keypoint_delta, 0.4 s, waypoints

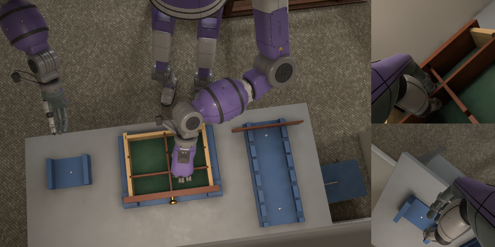R -415 1082 224, 11 20 -97, -12 97 19, 16, tips 15 31 125, 22 62 125, 4 62 125, -12 63 122. L -24 1111 101, -1 99 -14, 9 14 99, 0, tips 17 -40 124, 21 -57 127, 4 -54 125, -14 -51 121. Base. Camera 1193, 0 98 22, 100 0 0

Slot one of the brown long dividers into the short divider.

R500500500501495499500504501t500500500i500500500m500500500r500500500 L500500500500501505500499495t500503500i500497500m500498500r500497500 B500500500
